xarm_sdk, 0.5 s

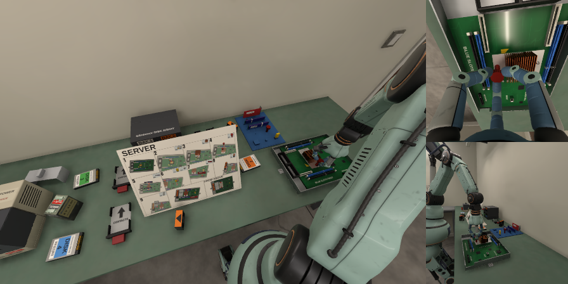R 269 -385 73, -1 0 -100, 82 -58 -1, 19, tips 0 -17 146, 16 8 146, -15 9 146. Base. Camera 42 190 695, 59 -17 -79, -27 -96 0
arm.set_servo_cartesian([269.1, -385.0, 72.8, -179.5, 0.1, 54.7])
arm.set_gripper_position(113)
arm.move_thumb(0.0, -16.9, 146.4)
arm.move_index(15.7, 8.4, 146.0)
arm.move_middle(-15.3, 8.6, 146.2)
base.move(0.0, 0.0, 0.0)

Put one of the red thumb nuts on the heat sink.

arm.set_servo_cartesian([269.1, -385.2, 72.8, -180.2, 0.3, -13.8])
arm.set_gripper_position(25)
arm.move_thumb(0.0, -4.4, 140.4)
arm.move_index(-3.0, 1.0, 136.1)
arm.move_middle(1.1, -1.7, 136.7)
base.move(0.0, 0.2, 0.0)
